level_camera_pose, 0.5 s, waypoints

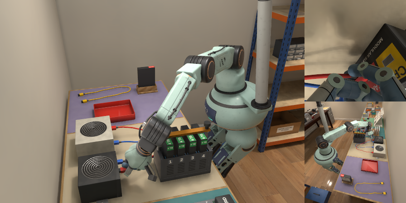R -100 709 729, -42 88 23, -91 -39 -13, 17, tips 0 29 102, -1 -3 140, -17 -2 149. Base. Camera 757, -1 49 87, 100 2 0
R475677432458588523409461487017t500500500i500500500m500500500 B500500500

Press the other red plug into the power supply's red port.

R473677432458588523409460487014i513517508m519501493
